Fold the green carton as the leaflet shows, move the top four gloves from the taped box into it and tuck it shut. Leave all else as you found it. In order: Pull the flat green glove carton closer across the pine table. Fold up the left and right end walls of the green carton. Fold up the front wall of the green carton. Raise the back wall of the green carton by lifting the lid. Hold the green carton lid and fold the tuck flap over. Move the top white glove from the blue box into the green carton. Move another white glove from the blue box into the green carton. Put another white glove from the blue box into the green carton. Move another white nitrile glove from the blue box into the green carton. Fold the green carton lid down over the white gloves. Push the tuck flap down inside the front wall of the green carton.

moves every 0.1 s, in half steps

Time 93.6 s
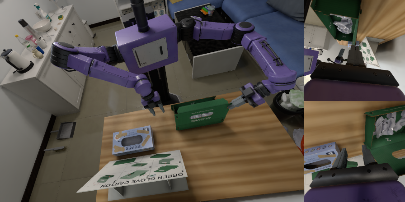C556 R473673341522595478597481517046e392574365 L563660334424564489512497401002e597624424

R391520424504502516500e427532502
R393520421504504516500e436534503
R394520419504504516500e445532503
R394520419503504515500e452532503
R396520420503502515500e460530502
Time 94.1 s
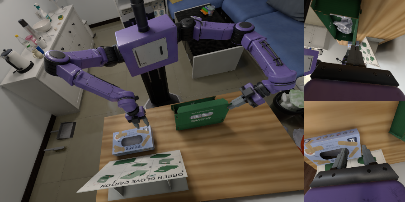C556 R452677326513597481598490515046e377581366 L563660334424564489512497401002e597624424

R404518427503502515500e469526501
R417516436502502513500e477522500
R436512452501502510500e484516500
R453508466500502507500
R474506481
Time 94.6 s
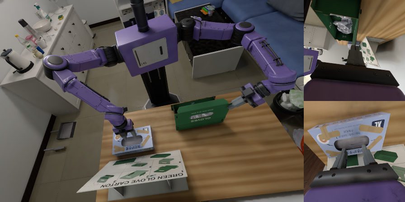C556 R432680311504598483599499514046e372586366 L563660334424564489512497401002e597624424

R489502491
hold
hold
hold
R500536500506500501500
R500570500511502501500
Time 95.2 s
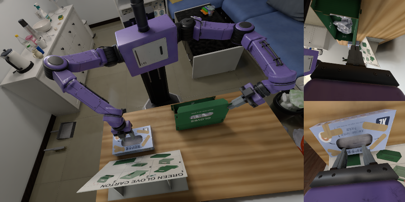C556 R431682310502599483599500513046e372587365 L563660334424564489512497401002e597624424

R500592500514502503500e531540458
R501588498512502502500
R500570500
R500552500
R500532500
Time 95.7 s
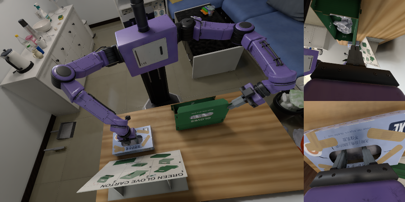C556 R431699310501600491599500512046e378594358 L563660334424564489512497401002e597624424

R500518500
hold
hold
R499502502
hold
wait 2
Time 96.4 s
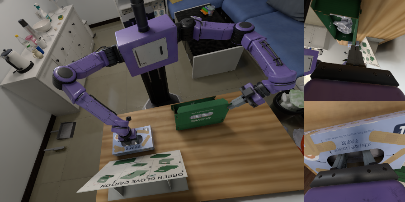C556 R431702310501600491599500512046e379595357 L563660334424564489512497401002e597624424

R500500500500500500490
R500500500500500500490
R500500500500500500490
R500500500500498500490
R500500500500498500490
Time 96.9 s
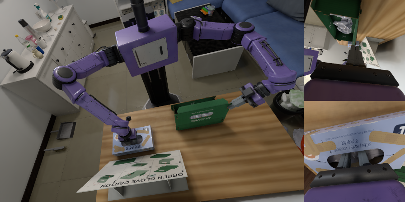C556 R431702310501600491599500513018e379595357 L563660334424564489512497401002e597624424

R500500500500500500490
R500500500500500500491
R500500500500500500492
hold
R500502500500500500495
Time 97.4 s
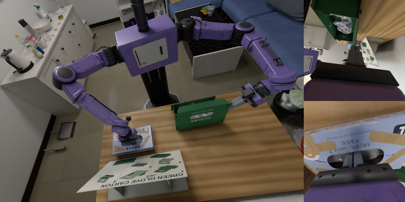C556 R431702310501600491599500513007e379595357 L563660334424564489512497401002e597624424

hold
hold
R498498499500492500500
R498496499500476500500
R500492500500462500500e479516504
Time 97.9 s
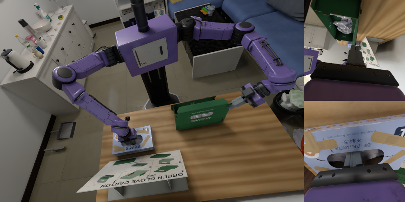C556 R431701310502600491598500521003e378596357 L563660334424564489512497401002e597624424

R500490500500454500500
R501488498500454500500
R500486500500454500500
R500486500500454500500
R500484500500452500500
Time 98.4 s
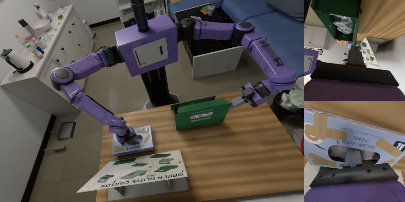C556 R431699310505600492584500554003e374598359 L563660334424564489512497401002e597624424

R500482500500452500500
R500478500500454500500
R500472500500454500500e481508510
R500466500500454500500e480508511
R500458500500452500500
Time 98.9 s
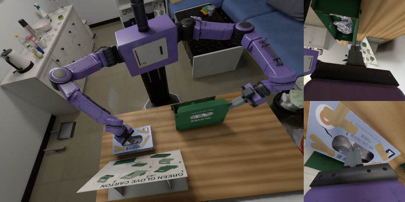C556 R431693310507600495559500581003e370600361 L563660334424564489512497401002e597624424

R500448500500452500500
R500440500500454500500
R500436500500454500500
R500448500502462501500
R500470500
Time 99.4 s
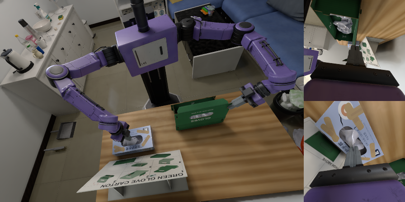C556 R431680310509600498529500596003e367598364 L563660334424564489512497401002e597625424

R500490500
R500498500500498500500
hold
hold
hold
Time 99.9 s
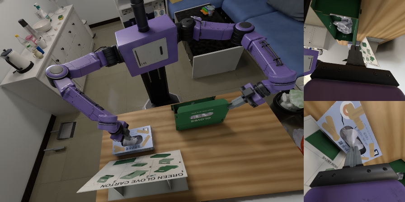C556 R431680310509600498527500596003e367598364 L563660334424564489512497401002e597625424

R500456500499500497500e489494512
R502412501499500495500e483482522
R513382510495498493500e480472530
R527386522495498493500e487470527
R554414542492496493500
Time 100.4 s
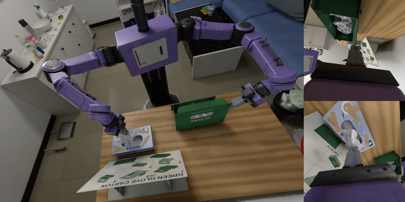C556 R433662312513599495527501596003e363594369 L563660334424564489512497401002e597624424

R576446560491494492500
R593474571488490493500
R599488577488490493500
R599496580488490493500e534472489
R599496580489490491500e542470487
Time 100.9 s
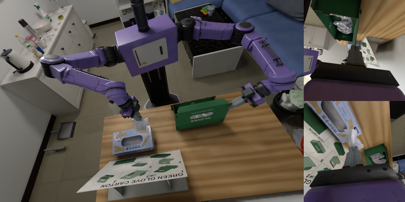C556 R452655326518598487521509597003e368586369 L563660334424564489512497401002e597624424

R599498580489490491500e549466487
R602498579488490493500e564460486
R605498574488490493500
R610498570488488493500
R616498555487486495500e603462485
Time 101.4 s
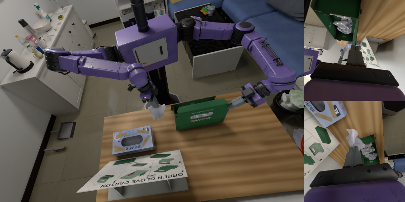C556 R478654344524595479513519597003e383577366 L563660334424564489512497401002e597624424

R621500542487486495500e615470485
R625502528488484498500e621482486
R627502520488484498500e623490490
R628502513487482499500e623500494
R630502510487482499500e621508498
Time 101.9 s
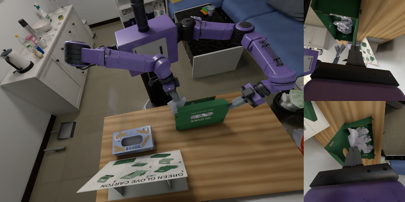C556 R505655349527592472502528596003e410572363 L563660334424564489512497401002e597624424

R630504510488482500500e620516504
R629506512489484499500e615524508
R621524509489484499500e611534511
R609544507489486499500e602544510
R577578502491490500500e583550504
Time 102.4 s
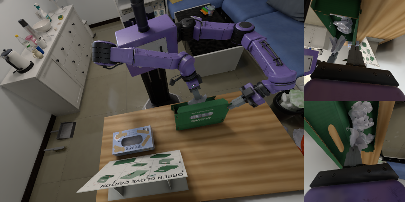C556 R532660351529590469490535593003e436578364 L563660334424564489512497401002e597624424

R545604498494494499500e563552499
R516620496e545552494
R501622494e537552491
R497612494e532548493
R496596495e526544494
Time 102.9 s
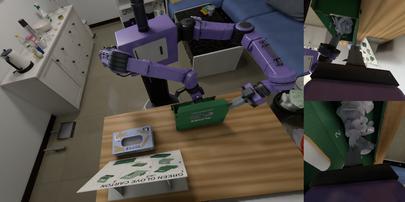C556 R535686350530590467489537592003e448590363 L563660334424564489512497401002e597624424

R498572496e517540491
R497550498e509534489
R498526499
R498512499
hold
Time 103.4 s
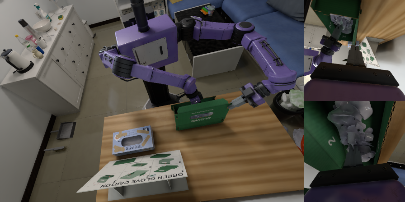C556 R535694349530590467489537592003e450596362 L563660334424564489512497401002e597624424

hold
hold
hold
hold
R500494500500500500540 L500500500500500500540
R500488500500500500540 L497500501498500499540
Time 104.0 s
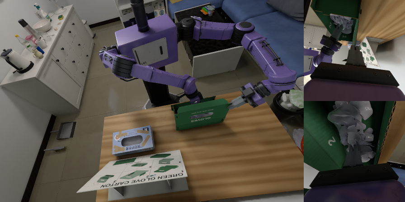C556 R535694349530590467489537592003e450596362 L563660334424564489512497401003e597624424

R501466503500500500532 L492498502486498492540
R500442509 L485496505476496486519
R500422516498498496500e476458505 L482494508467494481500
R503418527498496492500 L481492510465494480500
R505436551495494488500 L479492509465494477500
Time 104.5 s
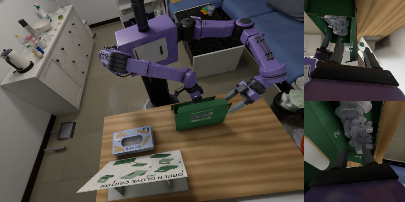C556 R535682352532589467489538592046e446589363 L560659335431568475514479403061e600624433

R507462580495494485500 L480492507465494477500
R511490605493492480500e518462540 L480492507464494479500
R512512615492490477500e526492527 L482490508465496480500
R511540605492488477500e528538495 L482490508465496480500
R512562583494490478500e528584468 L480492507467496481500
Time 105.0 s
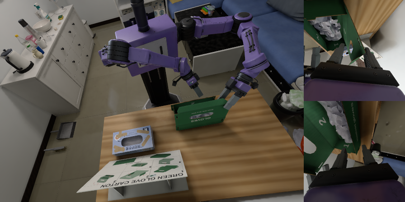C556 R538679373547581464489545588046e449584368 L556657337444569453512451414061e601623445

R516570541495490481500e515610449 L485500505477496487500
R520566505495492481500e500614447 L493508505
R515552481e492586461 L499512506
R509538475498498492500 L499512511
R504518481 L497510521500496496500
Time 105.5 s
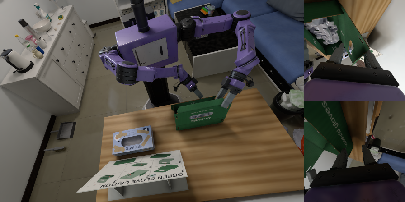C556 R541693376557574464490550586046e451605359 L554658338449566445510441420061e602623450

L494514535503494490500
L491520552505490487500
L488526565509488484500
L486534573516488484500
R498500499 L486540573523490483500
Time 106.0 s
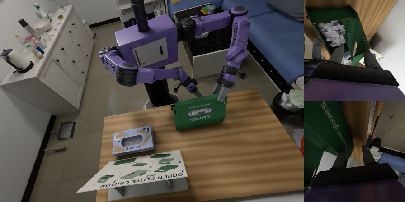C556 R541694375558573464490550586046e450606359 L553661348459571443510442419061e601621460

L487542566530490485500
L491542557536490486500
L493542549537494491500
R498500499501500503500 L494542543536498498500
R492492507505502507500 L494542535533500503500
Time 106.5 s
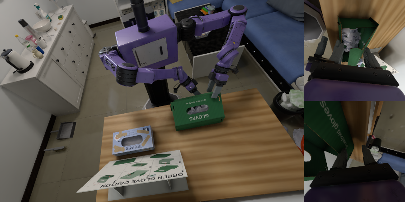C556 R541694375558573464490550586046e450605359 L551670363470587461511463408061e601621461

R483480513510504515500 L496540528530500503500
R470454520516506525500 L498534520524500502500
R462428518521508532500e475436507 L498528515518500501500
R458406508525510537500e462438501 L500522509511500501500
R458398492527510538500e458442501 L499514506
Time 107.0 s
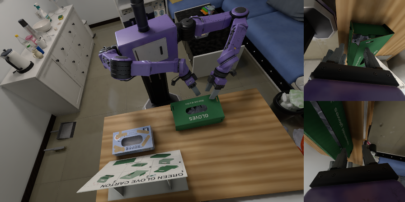C556 R535682378541586471487537592046e446595360 L550678367469592476512479403061e601622457

R461410464527508538500 L499508502
R465430436527508541500
R469464413527510541500
R471494405527510538500e501536482
R474520421522508533500e511544485
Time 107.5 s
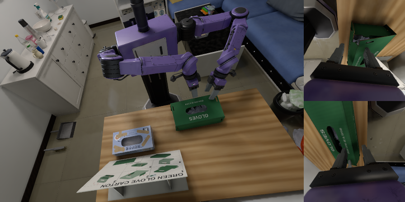C556 R527669364512599489486513598046e440592358 L550679367469592477512480403061e601622457

R480530442517506526500
R487524470
R494512487503502506500 L499500502
R498504496
hold
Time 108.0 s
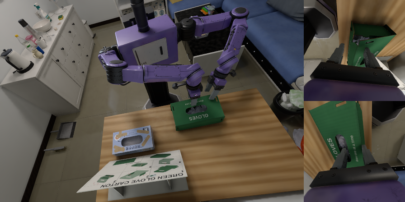C556 R524673357501600497488503599046e442598356 L550679367469592477512480403061e601622457

hold
R497508501500498500530
R495518501 L500502500
R495532501500498500500
R497540501
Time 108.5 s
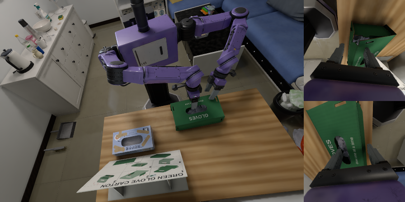C556 R523677357501600497487503599076e442599356 L550679368469592477512480403061e601622457

R497538501
R500530500
R500516500
hold
hold
hold
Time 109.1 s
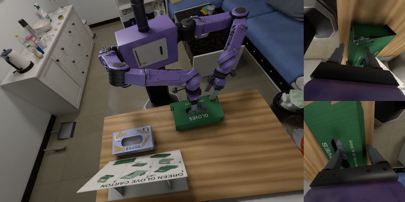C556 R523682357501600497487503599076e443601356 L550679368469592477512480403061e601622457

R500500500500500500470
hold
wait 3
R500500500500500500497
R500502500 L499504502
R499506502498500499500e499506497 L499506502
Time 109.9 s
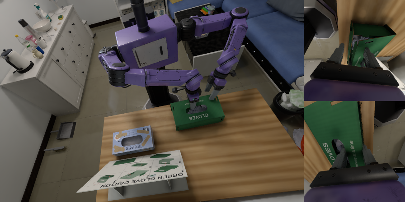C556 R523682357501600497487503599048e443601356 L550679367469592477512480403061e601622457

R499510502496500500500e499506497 L499510502
R499512502494500499500 L498514503
R499512502 L498514503
R499510502498500499500 L499514502
R499506502 L499510502
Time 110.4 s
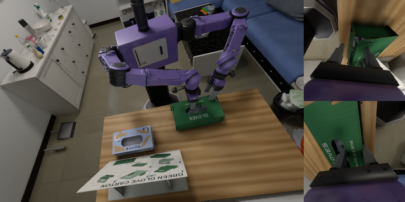C556 R523684357501600492487509599048e444601356 L550681368469592476512479403061e601622457

R499504502
hold
hold
hold
R499500502502500501510 L500506500
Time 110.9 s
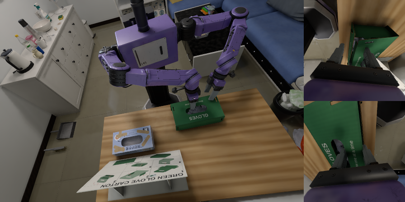C556 R523685357502600491487509599051e444601356 L550681368469592476512479403061e601622457

R499498502 L499508502
R500496500 L499510502
R500494500 L499510502
R500488500 L499514502
R500482500 L499516502
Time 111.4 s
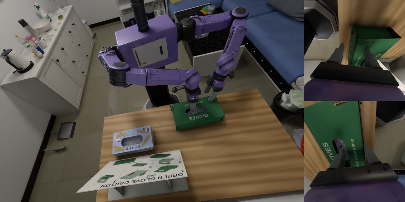C556 R523683357501600492487508599058e444601356 L550684368469592477512480403061e601623457

R500474500 L499518502
R500466500 L500516500
R498460499 L500514500
R500460500 L500510500
R500468500
